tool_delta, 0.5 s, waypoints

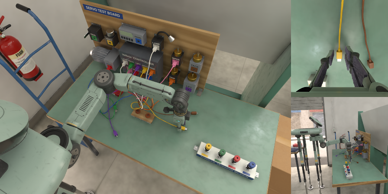R 126 975 473, 8 100 -3, 35 0 94, 32. Base. Camera 1008, -5 83 56, 100 6 0

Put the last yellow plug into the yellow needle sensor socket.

R501500512500500500468
